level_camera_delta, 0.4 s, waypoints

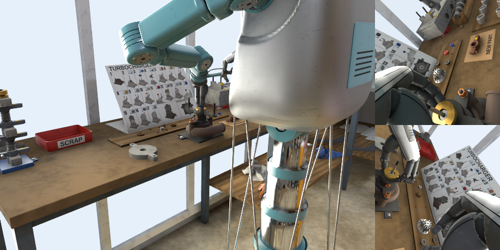R 191 204 1321, 0 100 0, -100 0 3, 11, tips 15 29 124, 15 65 125, 6 44 75. L 53 287 1162, 0 100 0, 5 0 -100, 36, tips 15 -22 125, 24 -73 125, 7 -72 125. Base. Camera 406, 0 30 95, 100 0 0

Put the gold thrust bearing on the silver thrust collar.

R500500500500500500501t500501500i500499500m500500499 L500502500500500500485t500491499i499503499m499505499 B500500500
